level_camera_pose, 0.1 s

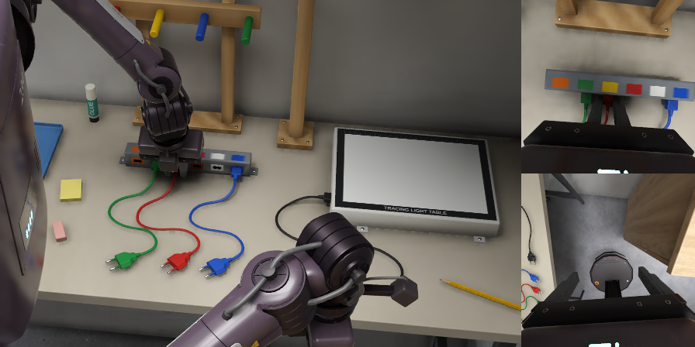R 104 911 623, 0 100 0, 9 0 -100, 110. L -121 1123 1195, 3 94 34, 100 0 -9, 18. Camera 1944, 2 69 73, 100 -3 0
R526728406500600500509500400110 L470781549503594534600500491018

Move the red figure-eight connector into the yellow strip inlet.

L470781548503594534600500491033
